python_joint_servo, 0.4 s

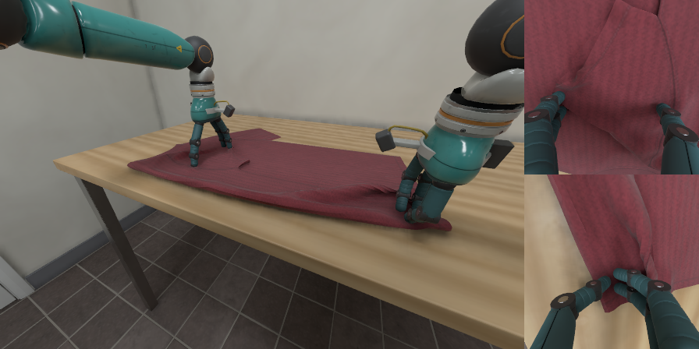R joints 91 44 -81 99 71 -75 77, 508 -75 21, 20 1 -98, 98 1 20, 3, tips 0 -10 145, 12 11 147, -12 10 147. L joints 73 62 -56 65 -98 83 -162, 579 389 19, 1 -1 -100, -100 -1 -1, 126, tips 0 73 146, 12 -73 147, -12 -73 147. Torso joints 449. Base. Head 26 29. Camera 186 39 218, 79 38 -48, 43 -90 0
right.servo_j([1.591, 0.771, -1.415, 1.721, 1.235, -1.310, 1.336])
right.gripper.move(0.003)
right.move_thumb(0.000, -0.010, 0.145)
right.move_index(0.012, 0.011, 0.147)
right.move_middle(-0.012, 0.010, 0.147)
left.servo_j([1.277, 1.076, -0.983, 1.133, -1.712, 1.446, -2.820])
left.gripper.move(0.126)
left.move_thumb(0.000, 0.073, 0.146)
left.move_index(0.012, -0.073, 0.147)
left.move_middle(-0.012, -0.073, 0.147)
torso.move(0.449)
base.move(0.000, 0.000, 0.000)
head.move(0.450, 0.498)

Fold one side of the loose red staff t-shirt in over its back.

right.servo_j([1.590, 0.769, -1.418, 1.717, 1.230, -1.308, 1.336])
right.gripper.move(0.009)
right.move_thumb(0.000, -0.016, 0.147)
right.move_index(0.012, 0.010, 0.147)
right.move_middle(-0.012, 0.011, 0.147)
left.servo_j([1.275, 1.077, -0.983, 1.139, -1.717, 1.436, -2.817])
left.gripper.move(0.117)
left.move_thumb(0.000, 0.068, 0.147)
left.move_index(0.012, -0.068, 0.147)
left.move_middle(-0.012, -0.068, 0.148)
